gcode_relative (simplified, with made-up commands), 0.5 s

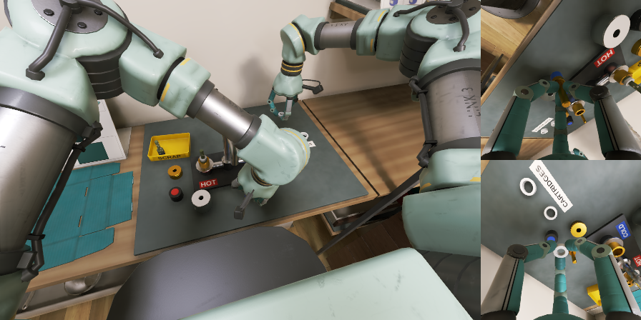R 591 -297 1034, -1 0 -100, -35 94 0, 18, tips 0 -16 145, 15 7 145, -16 8 146. L 349 -111 996, 32 8 -94, 22 96 16, 7, tips 0 12 146, 10 -6 145, -9 -6 146. Base. Head -14 51. Camera 101 -21 1446, 61 -16 -78, -25 -97 0

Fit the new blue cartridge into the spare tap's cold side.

T1 G91 G1 X0.0 Y0.0 Z0.0 A0.0 B0.0 C0.0 S2.5
T2 G91 G1 X33.3 Y-60.7 Z61.9 A-1.0 B4.9 C14.5 S0.0
T2 M100 (thumb) 0.0 -3.2 -1.7
T2 M100 (index) -3.2 2.1 -3.0
T2 M100 (middle) 3.4 2.1 -3.0
